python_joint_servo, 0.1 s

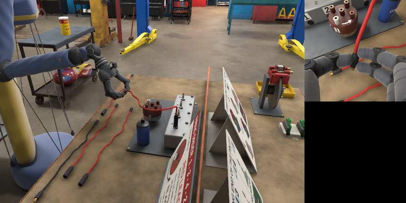R joints -17 10 35 117 3 -70 124, 479 -744 132, 37 -54 -75, -88 -47 -9, 6, tips 0 -16 158, 15 13 159, -15 12 160. Torso joints 944. Base. Camera 171 -1796 686, 35 80 -48, 91 -41 -1
arm.servo_j([-0.302, 0.176, 0.615, 2.034, 0.057, -1.227, 2.165])
arm.gripper.move(0.006)
arm.move_thumb(0.000, -0.016, 0.158)
arm.move_index(0.015, 0.013, 0.159)
arm.move_middle(-0.015, 0.012, 0.160)
torso.move(0.944)
base.move(0.000, 0.000, 0.000)

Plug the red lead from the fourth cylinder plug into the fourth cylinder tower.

arm.servo_j([-0.308, 0.103, 0.740, 2.043, -0.189, -0.973, 2.180])
arm.gripper.move(0.000)
arm.move_thumb(0.000, -0.002, 0.149)
arm.move_index(0.015, 0.001, 0.153)
arm.move_middle(-0.015, -0.001, 0.152)
